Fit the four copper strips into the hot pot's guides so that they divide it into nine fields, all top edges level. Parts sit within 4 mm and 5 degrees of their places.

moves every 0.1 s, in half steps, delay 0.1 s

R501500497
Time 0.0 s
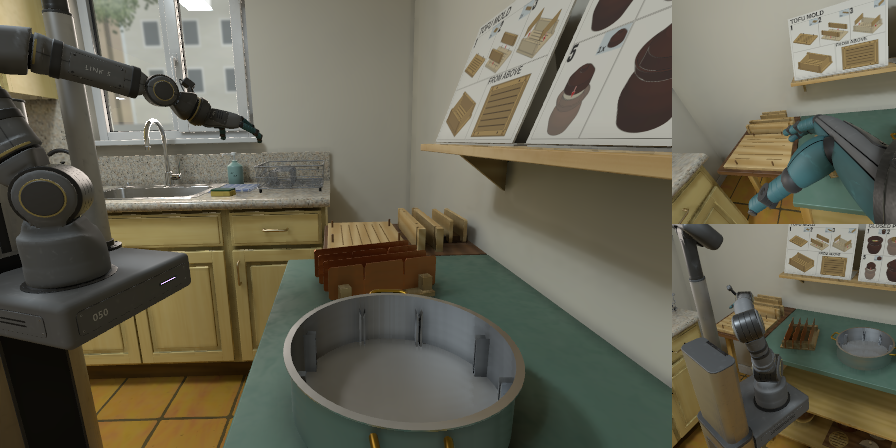C513 R439498489510556582599504486081t513490603i520589604m505590605e349462402

hold
Ri501500500
Rm501500500
Ri502500500m502500500
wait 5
B505502500
B516505500
B525509500
B526509500
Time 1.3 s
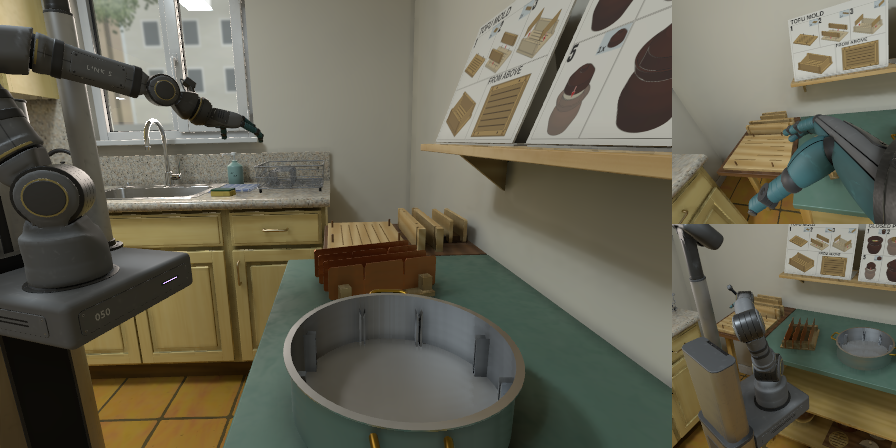C513 R443498489510556582599503485081t513490603i520589604m505590605e355462403

B516505500
hold
hold
hold
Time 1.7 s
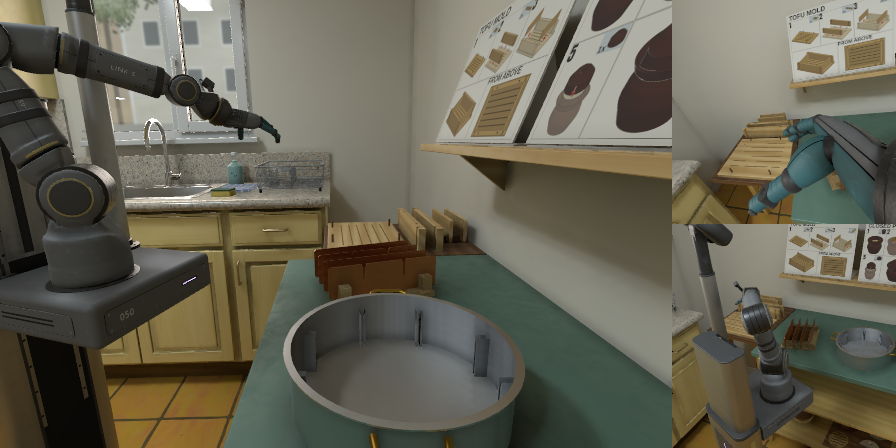C513 R449498489510556582599504486081t513490603i520589604m505590605e359462402

hold
hold
R501498497
hold
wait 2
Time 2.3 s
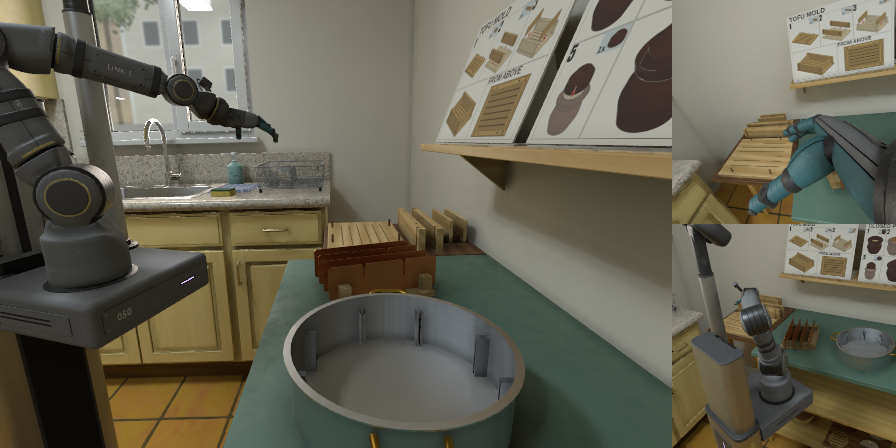C513 R449498489510556582599504485081t513490603i520589604m505590605e359462402

R504502499502500506500
R509504501501500516500
R516512505501502529500e546482499
R528522508499506542500e572476501
R544538504497514554500e594474509
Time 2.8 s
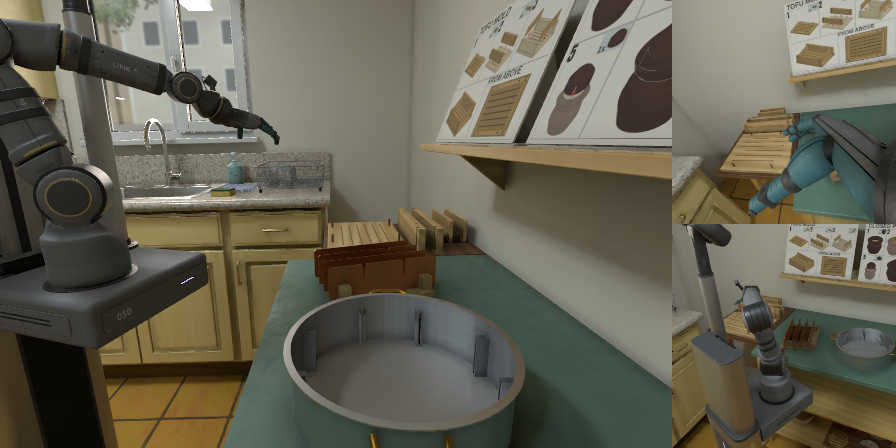C513 R451499490504556583597516485081t513490603i520589604m505590605e365459402

R559558499487524563500e611476524
R574582488476534567500e622482544
R587604475463546565500e624490568
R596616458449558555500e616502590
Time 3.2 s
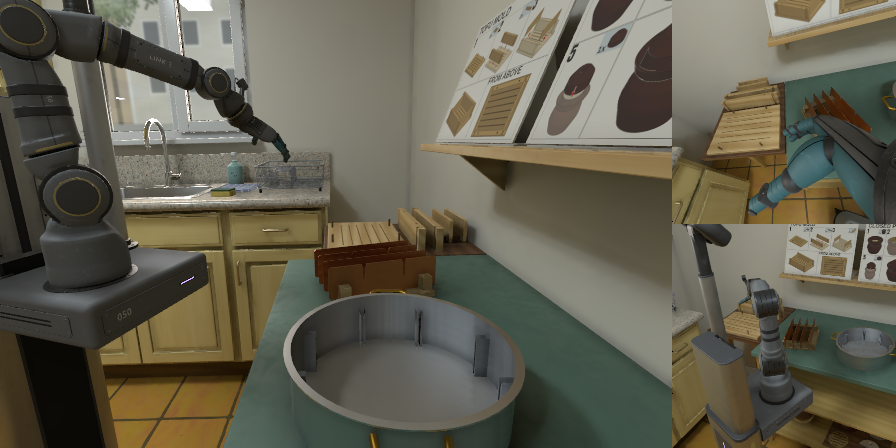C513 R461510489495563577582546467081t513490603i520589604m505590605e383456408

R599614442437570538500e602516610
R597596430427576516500e581530623
R592564427422578494500e555540629
R582524431424574475500e531546627
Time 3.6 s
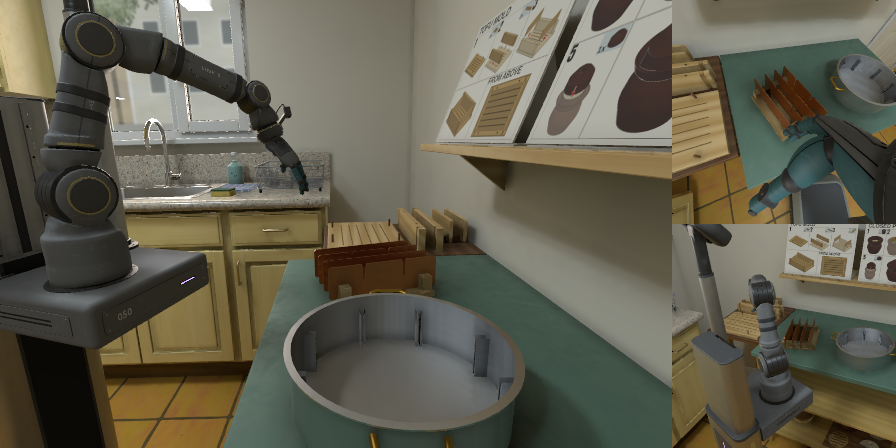C513 R476528479507587549553538424081t513490603i520589604m505590605e398459425

R568488444430566460500e513550616
R550460460439554451500e497548600
R535448478452542451500e489542582
R522452489467528458500e488532559
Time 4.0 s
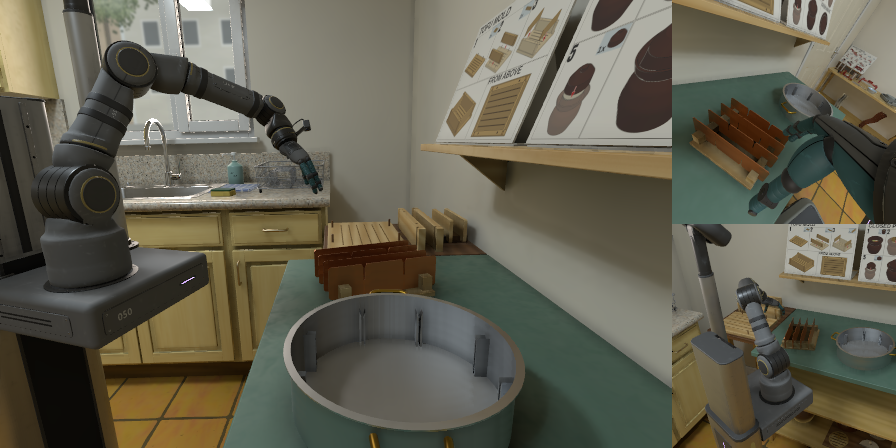C513 R487525470538592509529498404081t513490603i520589604m505590605e399467442

R511466496480518473500
hold
R501492497
hold
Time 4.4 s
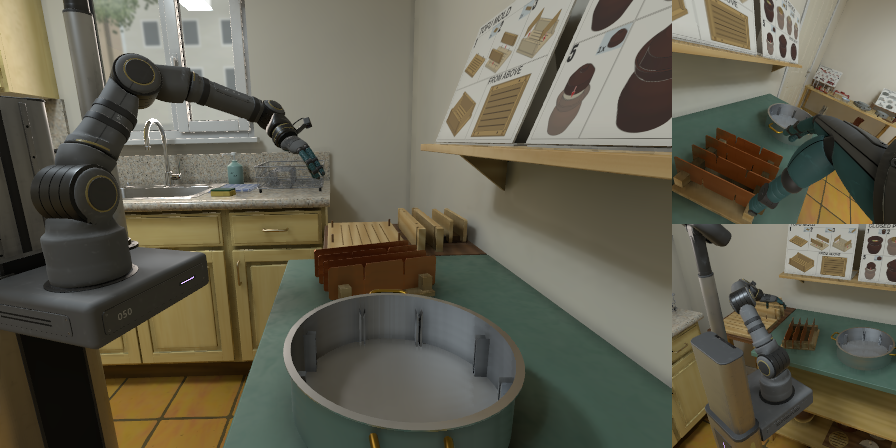C513 R488521469549587498520487403081t513490603i520589604m505590605e398469447

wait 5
R501500496
hold
hold
hold
R515510489t500502501i500495501m500498500
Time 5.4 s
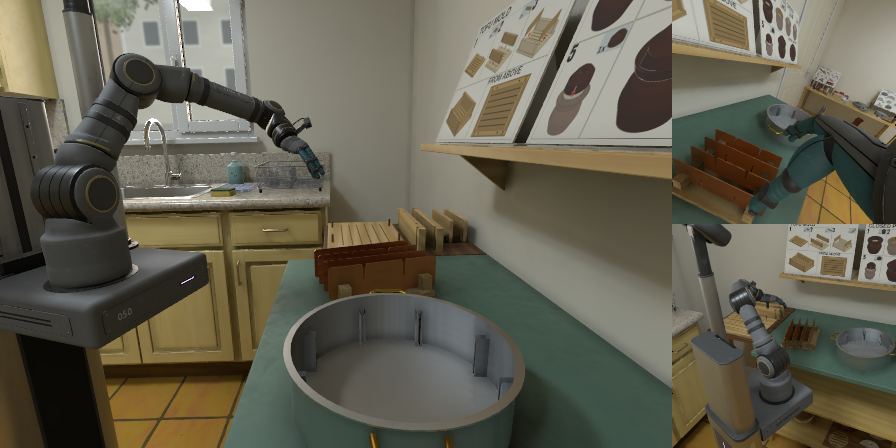C513 R488521469549587498520487403081t513490603i520589604m505590605e398469446

R532522481t500507501i500490501m500492500
R550538473t500512501i500486501m500488500
R559548470t500512501i500488500m500488500
R563554467i500489500m500488500
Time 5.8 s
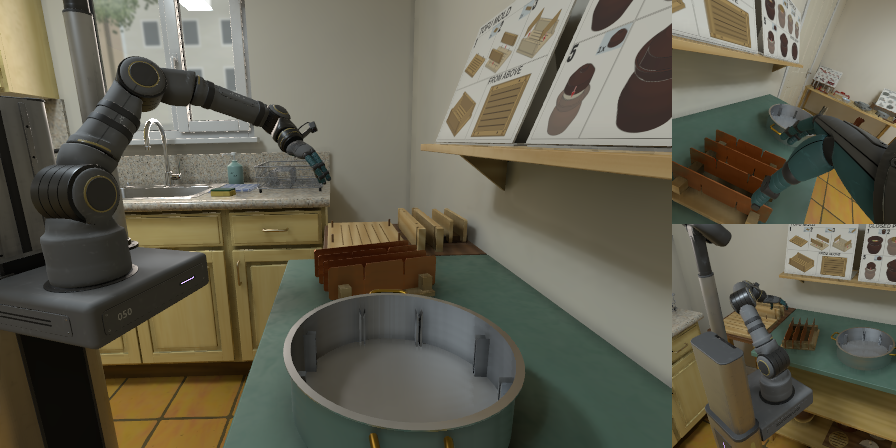C513 R494526466549587498520487403066t513499605i520575606m505579605e401472448

R564556464t500506499i500489500m500488500
R566558463t500503498i500495500m500488500
R566558463t500507499i500495500m500495500
R566558463502498499500t500502500i500499500m500499500
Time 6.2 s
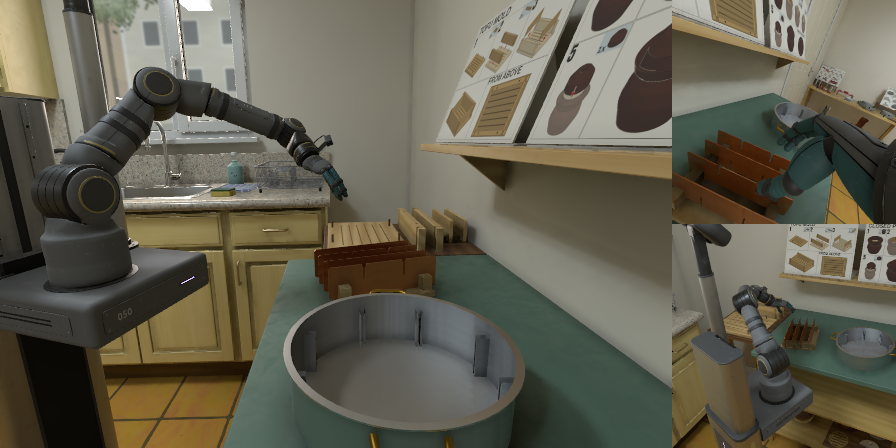C513 R505535461548587498520487403048t513506604i520567606m505566605e408477451

R564558464t500509500i500493499m500496499
R564558464t500502500i500499500m500498500
R563558467t500505500m500498500
R557552468t500506500i500499500m500498500
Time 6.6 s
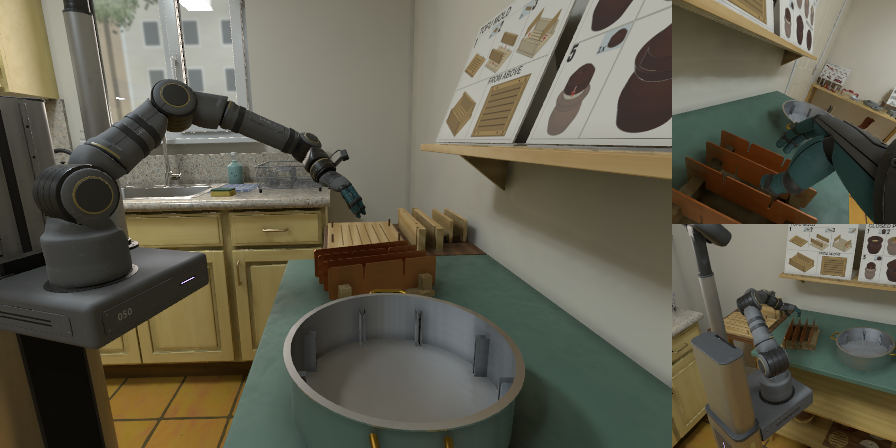C513 R515544456548588499521487403040t513511605i520564605m505564605e416483452

R546542474t501517497i499492499m500492498
R530526482t500501500i500499500m500499500
Ri500503500m500502500
Rt499493501
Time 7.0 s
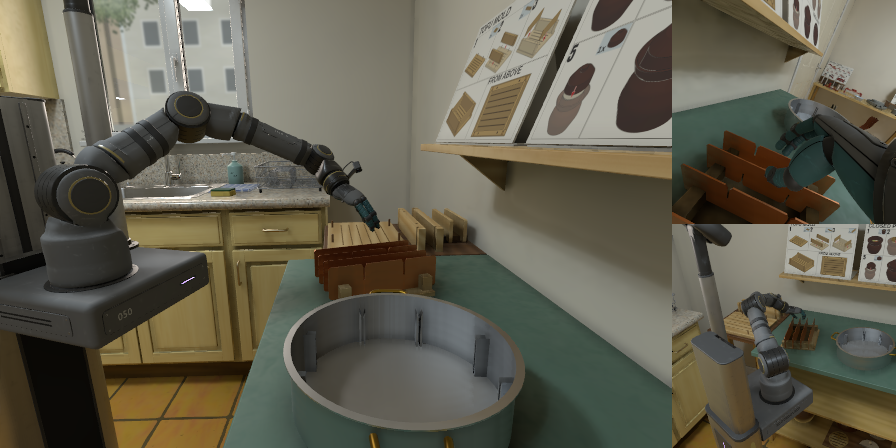C513 R521550452548587499521487403031t513518604i520561605m505562605e421487452

hold
R501500497
hold
R500504500t500504500i500498500m500498500
R496520508t500506500i500495500m500496500
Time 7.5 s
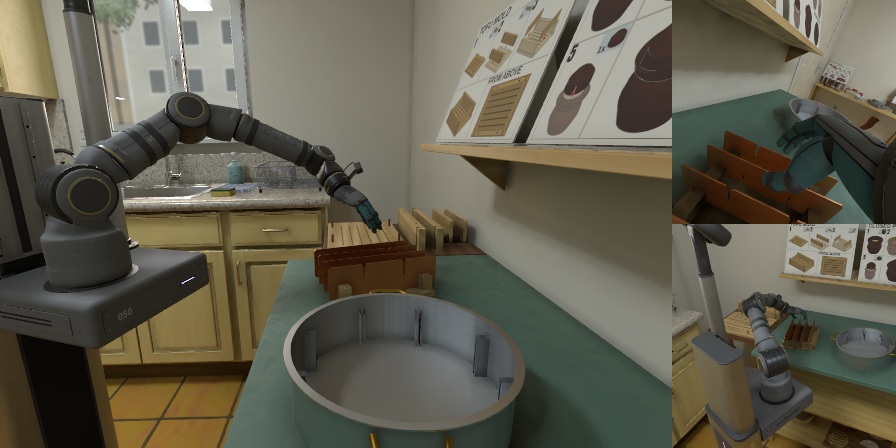C513 R521550452549587499521487403036t513515604i520564605m505564605e421488452

R493542517
R490566527497498499500t500505500i500496500m500496500
R489580529t500504500i500496500m500496500
R490580522t500504500i500496500m500496500
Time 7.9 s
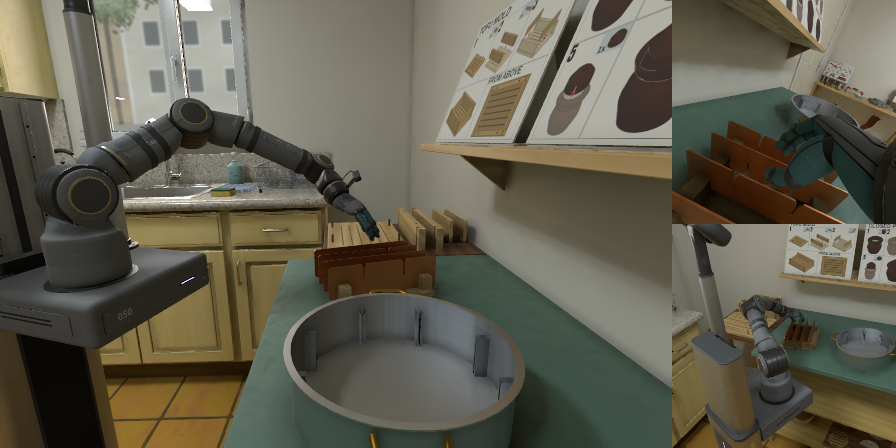C513 R520559456549587498521486403025t513522604i520559605m505559605e421492455

R494572513t500504500i500496500m500496500
R497558503t500504500i500495500m500496500
R497544499t500504500i500496500m500496500
R499528498t500504500i500495500m500496500
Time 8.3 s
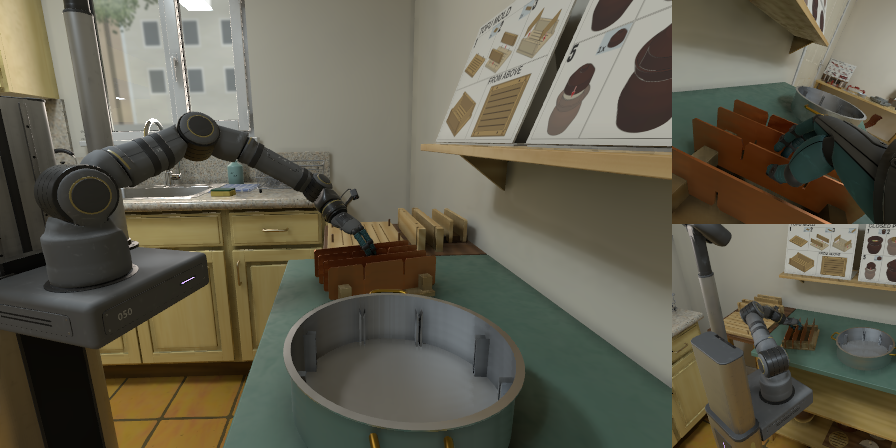C513 R519569458549587498521486403015t513526605i520554605m505554605e422498458

Rt500504500i500495500m500496500
Rt500504500i500495500m500496500
Rt500504500i500495500m500496500
Rt500505500i500495500m500496500
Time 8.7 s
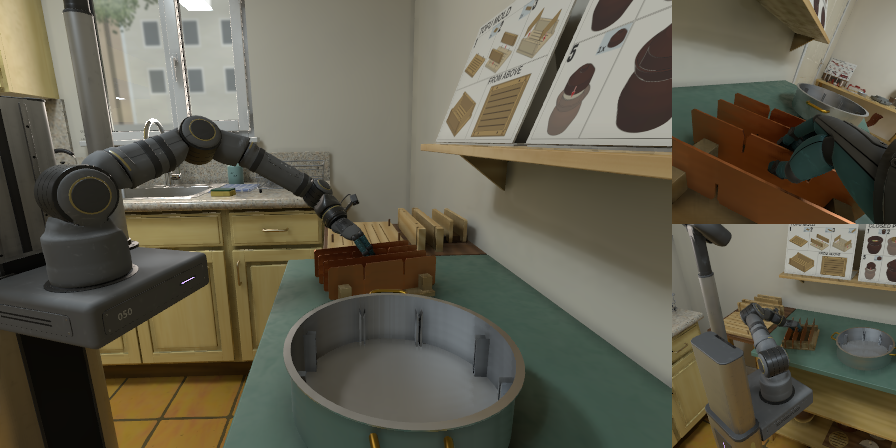C513 R519571458549587498521486403006t513530605i520548605m505550605e423499458

Rt500505500i500495500m500496500
Rt500505500i500495500m500496500
Rt499500500i500499500m500496501
Rt500500499m500495500
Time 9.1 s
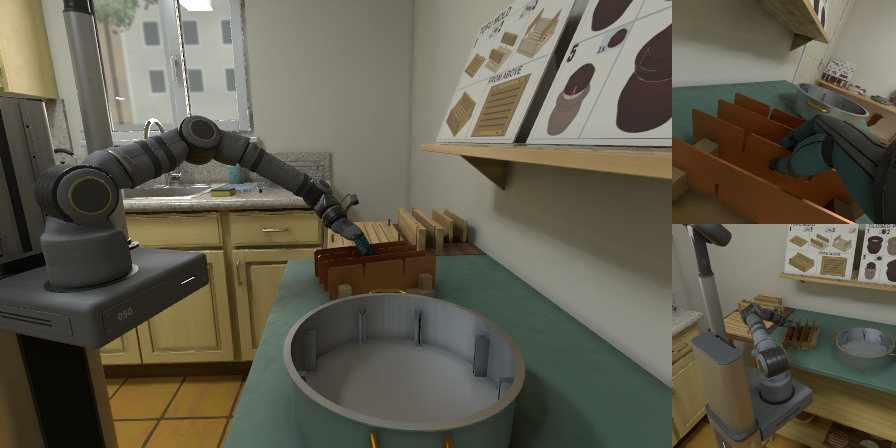C513 R519571458549587498521486403000t513533605i520545606m505546606e423499458

Rt501515494i498492497m500495497
Rt503528486i496486494m499490493
Rt505536479i495482491m498486490
R499496498i496481490
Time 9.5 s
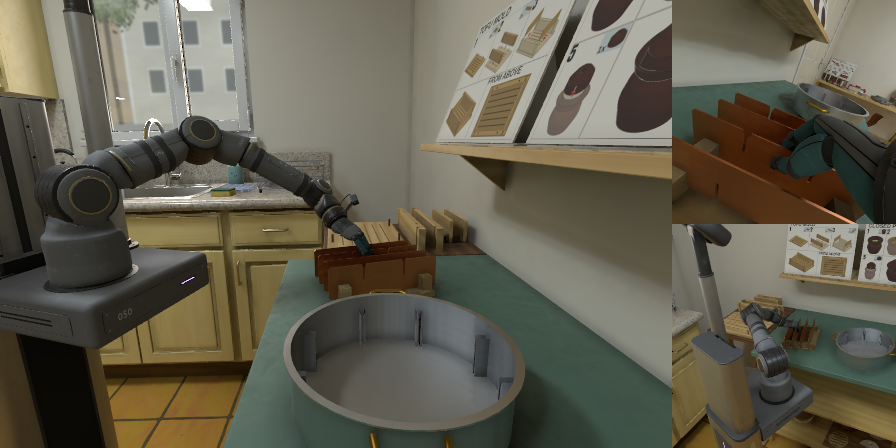C513 R519571458549587498521486403000t512536604i516544606m505545605e423499458

R499480498t506532481i498480490m498485490
R499456498i496481490
R499420498
R498390494500498500500
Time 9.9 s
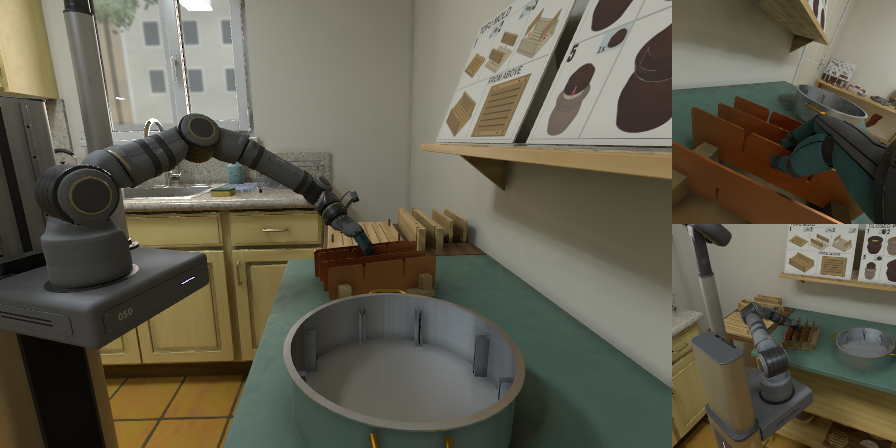C513 R519566458549587499521486403000t513536604i520544606m506544605e422496457

R502374480497492499500
R503374459493484498500
R509400425488476496500
R512430395485468494500
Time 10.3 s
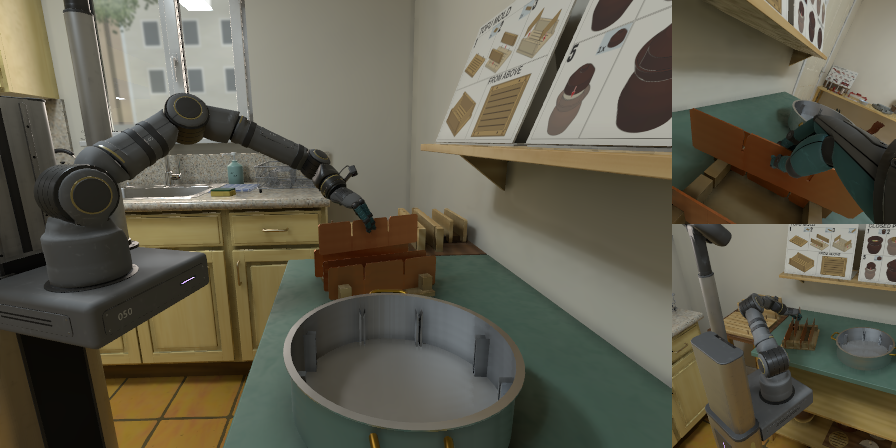C513 R520549455550587499526484405000t513536604i520543606m506544605e419488454

R516462370485464494500
R515482360487462494500
R515494356489460493500
R515500354492458494500
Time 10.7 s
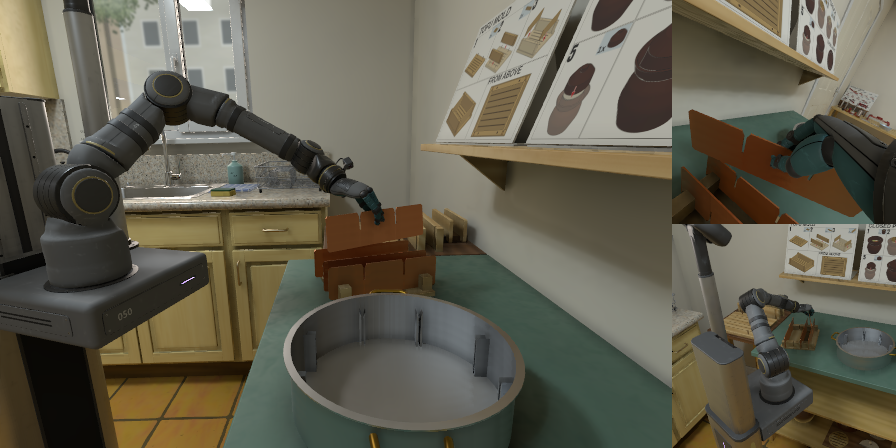C513 R523542432553585504546475415000t513536604i520543606m506544605e413476447

R514502352494458496500
R514502352497456499500
R514500352500456500500e556564522
R514496352501454502500e578562493
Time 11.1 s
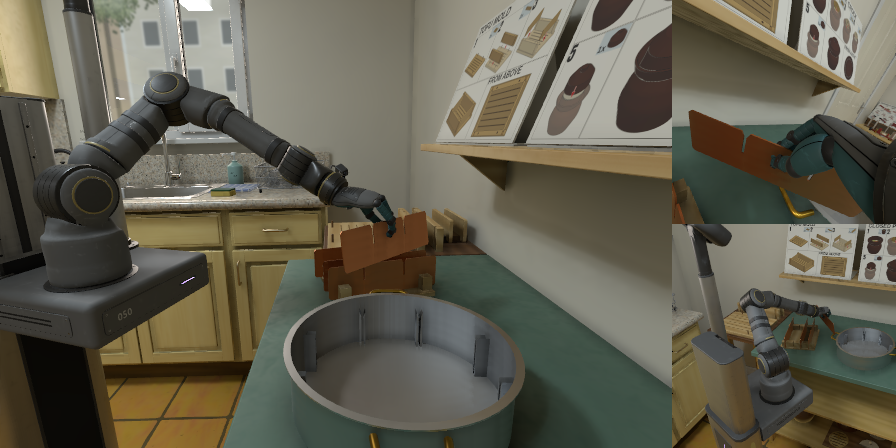C513 R526543410552584514564472428000t513536604i520543606m506544605e417480449

R515494356501452502500
R518494357503450503500
R519494359504450505500e598526383
R519496361505450509500e592530364
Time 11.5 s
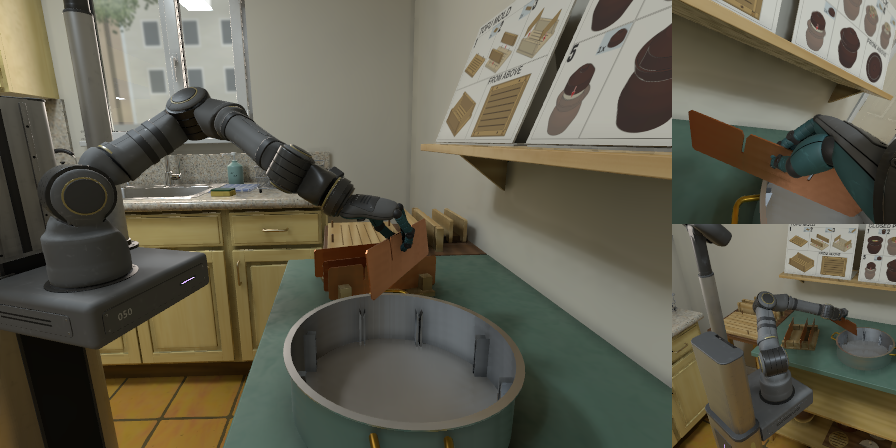C513 R528543388545585529581475448000t513536604i520543606m506544605e432487438

R519496365503452509500e582540353
R517498368504452511500e570552342
R517500374502454512500e554560332
R514504384503458514500
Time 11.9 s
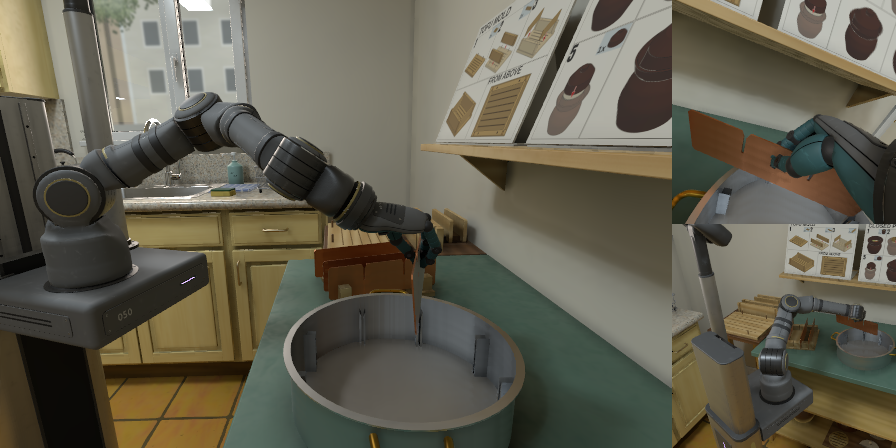C513 R531543368530587540594481471000t513536604i520543606m506544605e444494415

R510508408504466511500
R506508437503476508500
R503506465
hold
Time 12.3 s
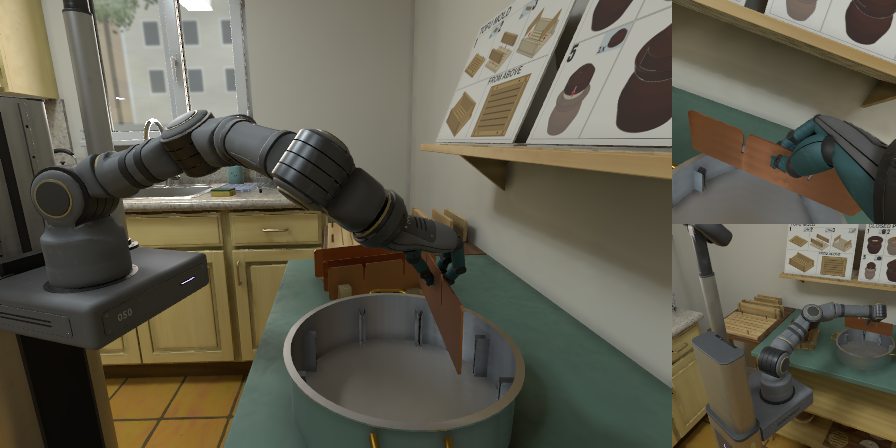C513 R532544357518588545598487486000t513536604i520543606m506544605e446502395

hold
hold
hold
hold
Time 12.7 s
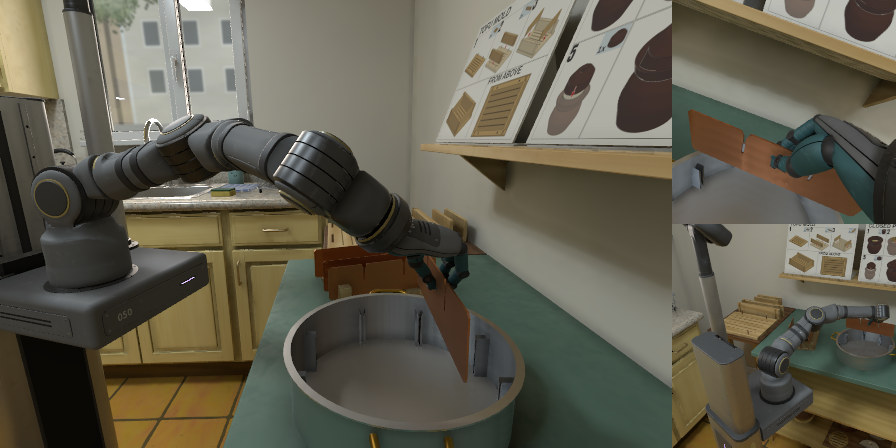C513 R532545356518587545598487486000t513536604i520543606m506544605e446503394

hold
R498498501
R497496503
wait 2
Ri495483491m498485490
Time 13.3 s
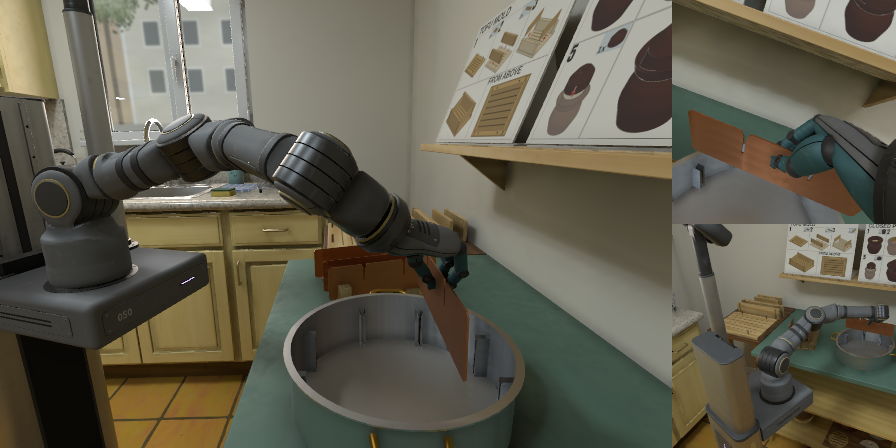C513 R532545356518587545598487486000t513536604i520543606m506544605e446502395

hold
hold
R501524497501502502500
R501548496501506504500
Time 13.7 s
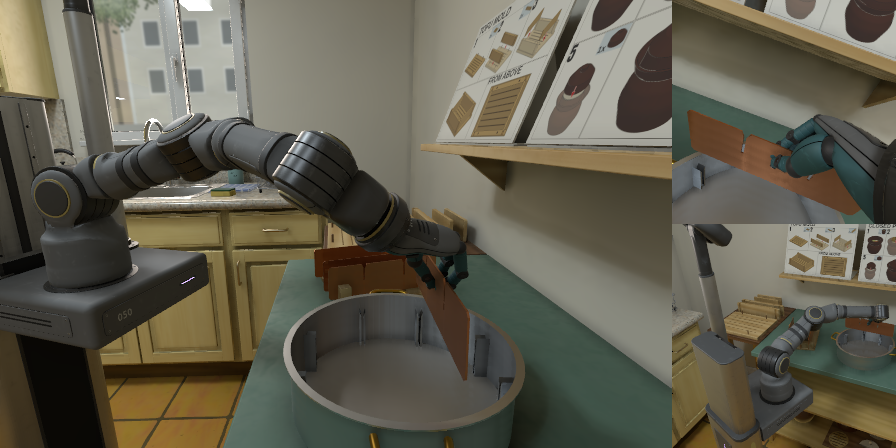C513 R532545356518587545598487486000t513536604i521543605m505544605e446503395

R501560496
R501556497
R499550498
R499548498
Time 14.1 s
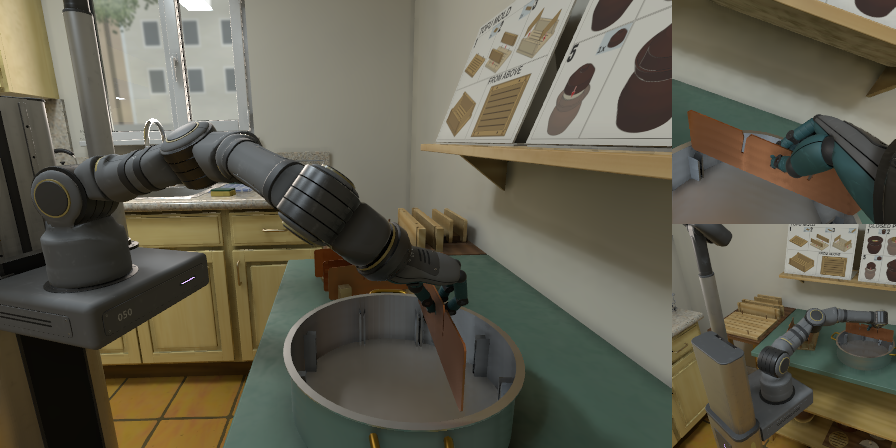C513 R532555356518587545598488484000t513536604i521543605m505544605e447506395

R497556499
R498562501
R498568501
R498566501
